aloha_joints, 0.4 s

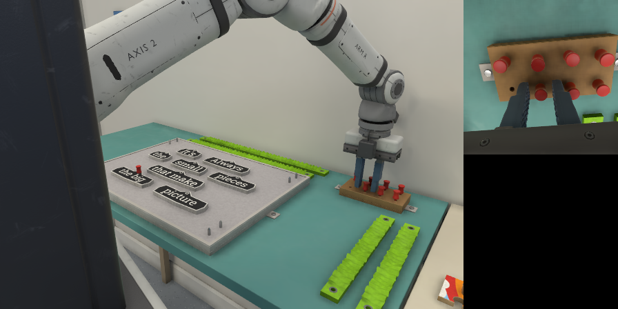R joints 96 57 68 0 55 -19, -7 -679 839, 0 0 -100, -97 -24 0, 26. Torso joints 482. Base. Camera -386 -16 1183, 75 -55 -36, -59 -81 0
[1.669, 0.987, 1.185, -0.001, 0.965, -0.338, 0.23, 0.482, 0.000, 0.000, 0.000]

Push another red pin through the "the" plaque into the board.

[1.669, 0.988, 1.184, -0.001, 0.965, -0.338, 0.00, 0.482, 0.000, 0.000, 0.001]
